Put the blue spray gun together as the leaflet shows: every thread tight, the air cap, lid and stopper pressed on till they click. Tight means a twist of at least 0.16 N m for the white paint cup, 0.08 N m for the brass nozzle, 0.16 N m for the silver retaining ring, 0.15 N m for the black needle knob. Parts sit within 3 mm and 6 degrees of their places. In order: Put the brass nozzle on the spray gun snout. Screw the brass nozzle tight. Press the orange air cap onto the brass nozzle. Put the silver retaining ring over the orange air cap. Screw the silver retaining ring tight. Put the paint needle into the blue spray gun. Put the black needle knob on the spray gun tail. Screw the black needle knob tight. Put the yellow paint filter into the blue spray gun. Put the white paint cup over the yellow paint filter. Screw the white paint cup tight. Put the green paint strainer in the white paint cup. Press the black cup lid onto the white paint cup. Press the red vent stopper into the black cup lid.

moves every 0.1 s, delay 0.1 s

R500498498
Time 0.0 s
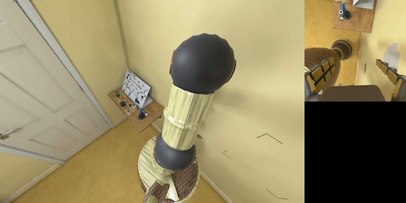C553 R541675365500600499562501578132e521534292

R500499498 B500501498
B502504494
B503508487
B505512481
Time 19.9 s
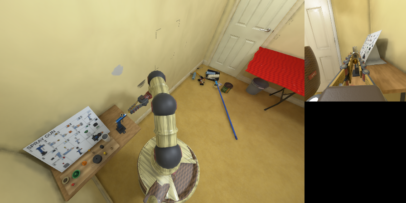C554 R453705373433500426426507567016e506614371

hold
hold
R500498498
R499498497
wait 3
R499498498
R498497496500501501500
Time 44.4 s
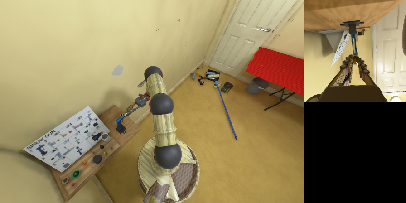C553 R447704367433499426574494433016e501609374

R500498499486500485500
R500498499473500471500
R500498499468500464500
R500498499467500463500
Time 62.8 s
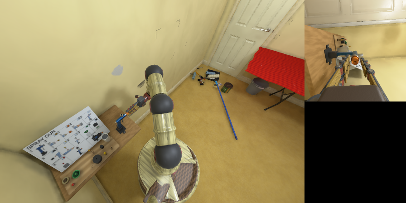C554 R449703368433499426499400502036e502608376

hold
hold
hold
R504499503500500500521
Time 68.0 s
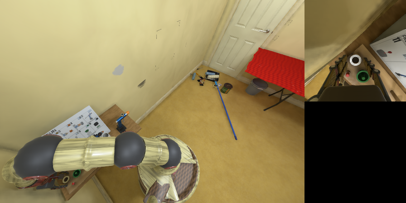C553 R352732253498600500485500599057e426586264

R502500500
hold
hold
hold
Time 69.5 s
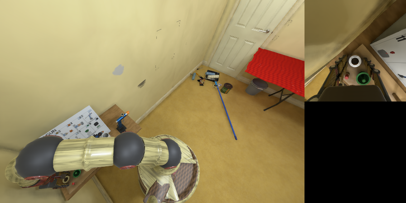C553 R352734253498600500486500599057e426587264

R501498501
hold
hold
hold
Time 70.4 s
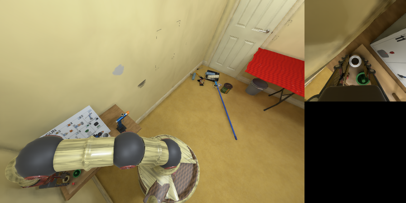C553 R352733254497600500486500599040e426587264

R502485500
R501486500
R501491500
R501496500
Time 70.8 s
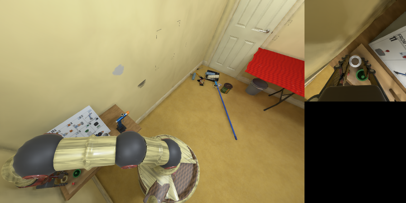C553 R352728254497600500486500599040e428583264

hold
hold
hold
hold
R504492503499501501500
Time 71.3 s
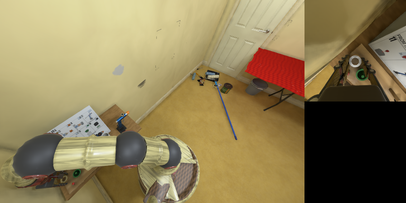C553 R352728254497600500486500599040e428583264

R508484508498505502500
R517473520494512504500
R527466531490518505500
R533463538487526506500
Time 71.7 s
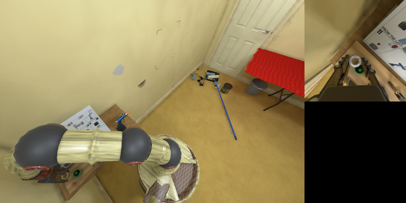C553 R358721260492600494499506600040e434576269

R536466542485532505500
R538470543483536502500
R538472543481538500500
R538474544479538498500
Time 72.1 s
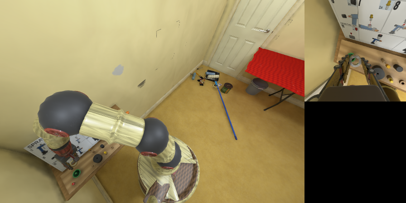C553 R372707277478595478545530584040e450559282

R539475544478537497500
R539476545479533497500
R539477545479528498500
R539479545480521499500
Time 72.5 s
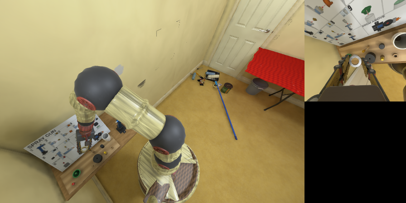C553 R388696296464586464580548537040e468552295

R539480545482515501500
R540481546484510502500
R540481546485507504500
R541482546486504506500
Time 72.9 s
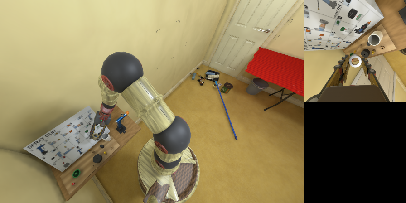C553 R404687316452573451582557504040e480550308

R541484546487502506500
R541486547488500507500
R541487547488500508500
R541489547489499509500
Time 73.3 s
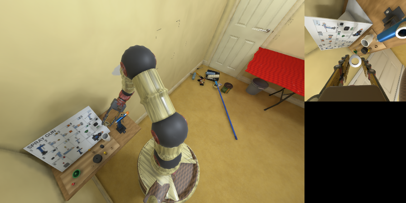C553 R422680336443557441575565489040e489554323

R542492547490498510500
R542496547491497511500
R541501547492497512500
R540509546492497512500
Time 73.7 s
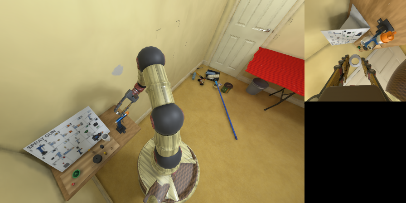C553 R439677357436537433564574480040e498564342

R539517543491498513500
R532530536490498512500
R524541526490499511500
R513545512491499509500
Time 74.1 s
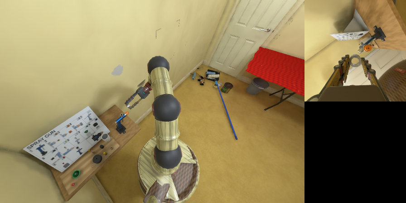C553 R454687375432515428550582471040e507586363

R504542502492499507500
R498528495495500504500
R495513492498500502500
R495503492
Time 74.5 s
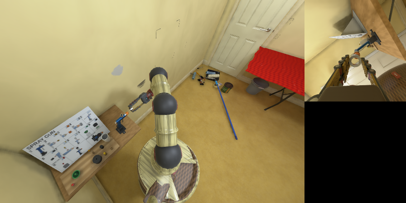C554 R456702376431501427541583462040e509610373

R497501493
R498500496
R498499497
hold
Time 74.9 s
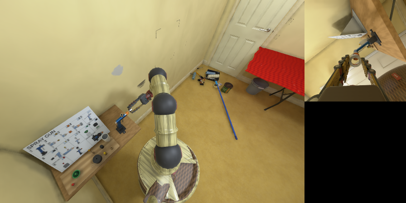C553 R454703375432501427541583463040e507611373

R499499497
hold
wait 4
R500498497
hold
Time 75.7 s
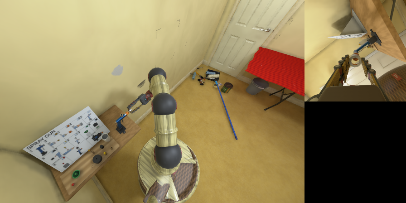C554 R454703375432501427541583463040e507611373

hold
hold
R499499497
R498500495
R496500493
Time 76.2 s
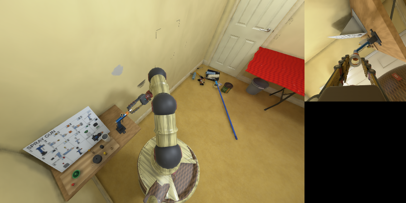C554 R454703374432501427541583463040e507610373

R494499492
R493499491501500499500
R493499491
R494498491500500500500
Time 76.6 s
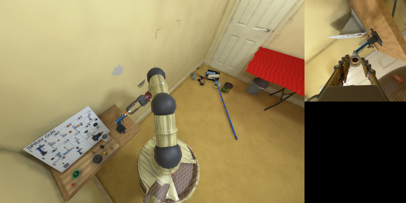C554 R451704371432502427542583463040e505610372

R494498491
R495498493
R496498494
R497498495
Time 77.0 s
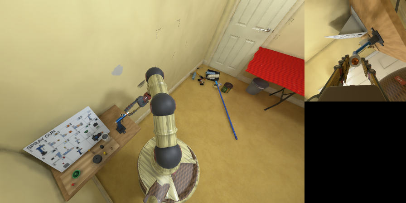C553 R449704368432502427542583463040e503609371

R498498496
hold
hold
hold
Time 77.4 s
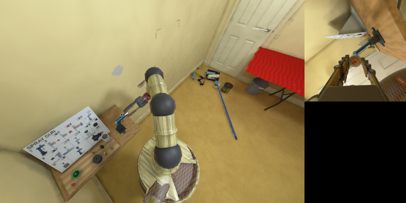C553 R448703367432502427542583463040e502608371

R499499498
R498499497
R498498495
R497498495
R497498495
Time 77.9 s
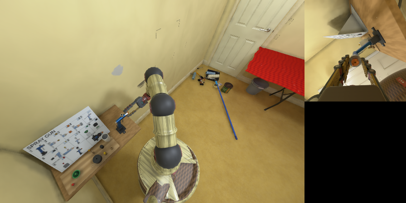C554 R447703366432502427542583463040e502608371

R497499495
Re495499505
hold
hold
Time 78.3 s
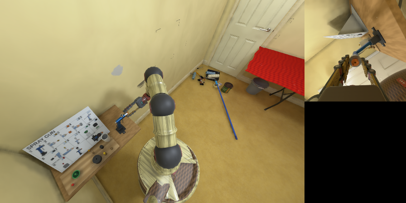C554 R446704366432501427542583463040e501608371

hold
R497498495485499483500
R496498496470500466500
R496498496465500461500
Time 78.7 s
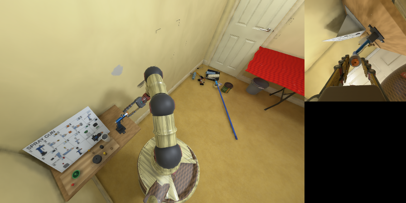C554 R446703366432502427555568451040e501607371

R496498496465500461500
R496498496464500460500
R496498496464500460500
R497499497464500460500
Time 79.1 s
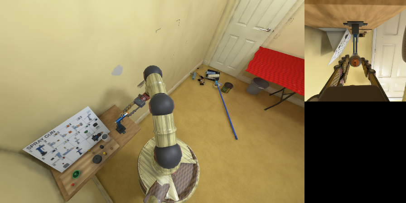C554 R446703366434502425575494434040e500607372

R497499498464500460500
R498499498464500460500
R498499499464500460500
R499499499464500460500
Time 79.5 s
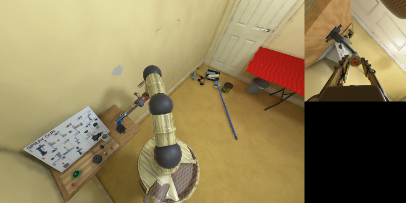C554 R446703366435501424549424457040e499608374

R499500499465500461500
R499500499465500461500
R499500499464500460500
R500500499464500459500
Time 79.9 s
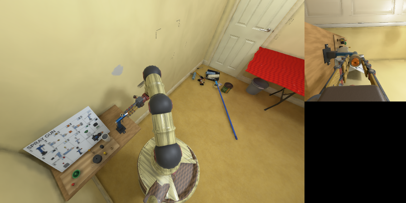C553 R446704367435498424494400507040e499609376

R500500500465500460500
R501500500465500460500
R501500501467500462500
R502500501480500476500
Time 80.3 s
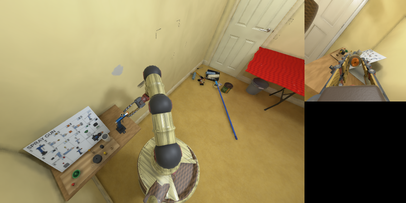C553 R446704367434497425443438553040e500610377

R501500501493500491500
hold
hold
R501500501501500500512
hold
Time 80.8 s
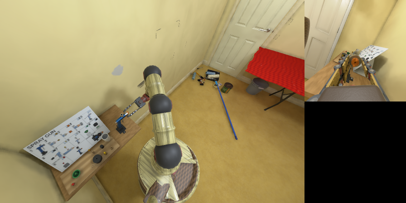C553 R446704367434496425435453560040e500610378

hold
hold
hold
hold
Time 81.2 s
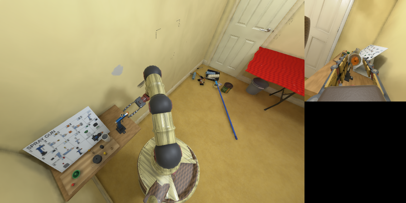C554 R447704367434497425435453560052e500610377

R500497497503500502500
R500497497517501516500
R499497497531501531500
R499497497537501539500
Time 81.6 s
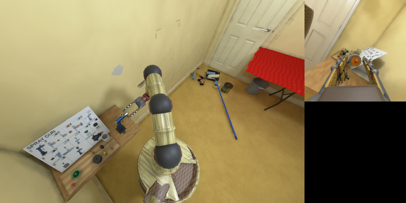C554 R446704367433499426445433550052e500608377

R500498498537500541500
R501499499537500541500
R500499499537500540500
R500498498537500540500
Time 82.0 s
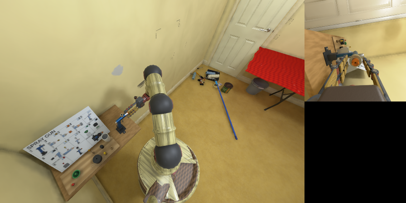C554 R446704366433500426500400501052e500608376

R500498498537499541500
R501498498537499541500
R501498499537500541500
R500499499536500541500
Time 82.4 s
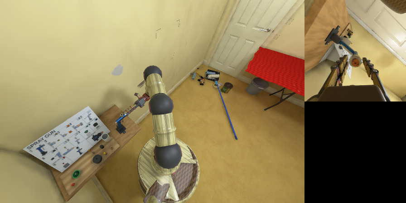C554 R446704366433500426555432451052e500608374

R500499499536500541500
R500499498537500540500
R500498498537500540500
R500498498537499541500
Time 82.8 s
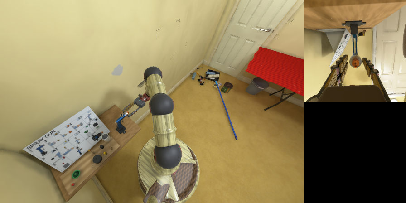C554 R446704366433500426574509433052e501609373

R500499499537499541500
R500499499537500541500
R501498498537500541500
R501498499537500541500
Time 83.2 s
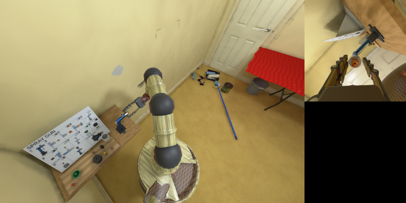C554 R446704366433500426544580460052e501610372

R500498499536500540500
R500499499536500540500
R500498499537500541500
R500498499537500541500
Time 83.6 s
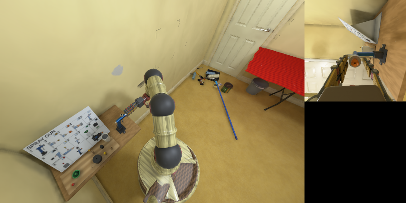C553 R446704366433499426485598512052e501611370

R500499498537500540500
R500498498537500540500
R500498499537500541500
R500498499537500541500
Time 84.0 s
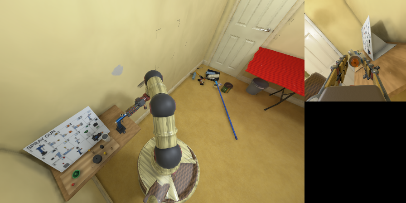C553 R446704366433500426436552557052e502611368

R500498499534500538500
R500498499521500523500
R500499498508500508500
hold
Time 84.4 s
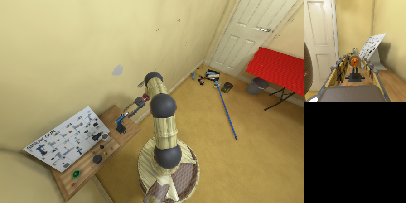C553 R446704367433500426426495567052e502613367

hold
R500498499500500500482
hold
hold
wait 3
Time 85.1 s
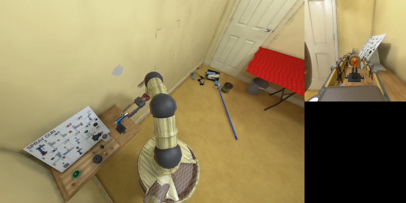C553 R446704367433500426426494567051e502612366

hold
hold
hold
R500498499500500500492
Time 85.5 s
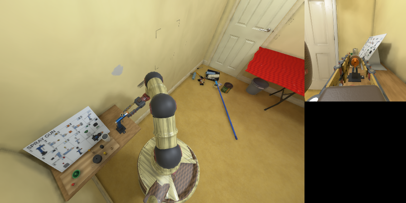C553 R446704366433500426426494567040e502613367

R500498499497500497500
R500498499484500483500
R499498499471500467500
R499498499465500460500
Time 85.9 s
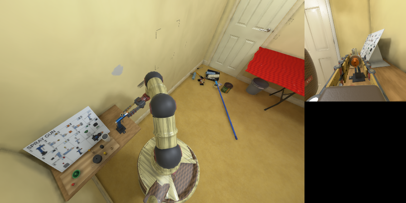C553 R446704366433499425427519565040e502612367

R499498499464501459500
R499498499463501459500
R499499499463501459500
R499499499464501459500
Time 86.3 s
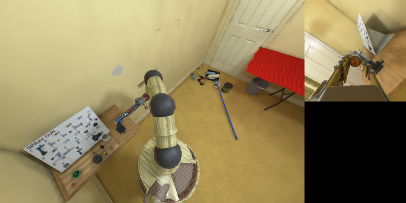C553 R446704366434499425461585534040e501611369

R499499499464501459500
R499499499464501459500
R499499499464501458500
R499499499464500458500
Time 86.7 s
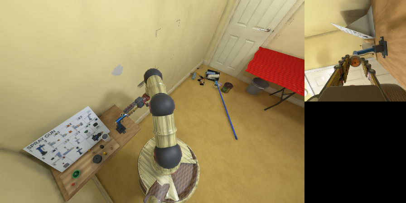C553 R446704366433499425520596481040e500610371

R499499499464500458500
R499499499464500458500
R499500499464501458500
R499500499464500459500
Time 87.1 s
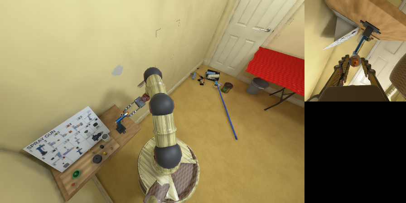C553 R446704366433499425567544440040e500610373

R499500499464500459500
R499500499464500458500
R500500499464500458500
R500500498464500458500
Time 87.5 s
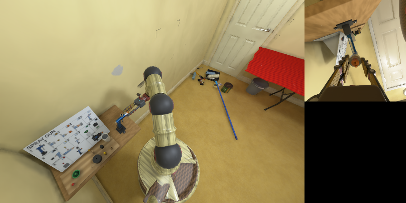C553 R446703366433499426569463438040e500609374

R500500498464500458500
R500499498464500458500
R500499498464500459500
R500499498464500459500
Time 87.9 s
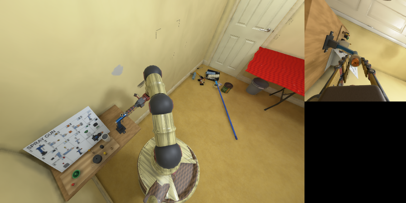C553 R446704366433499426526406478040e500608375

R500499498464500459500
R500499498464500459500
R500499498464500459500
R500499498464500459500
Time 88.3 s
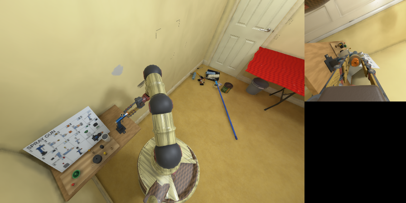C554 R446704366433499426466411532040e500608376

R500499498466500461500
R500498498479500476500
R500498499493499492500
hold
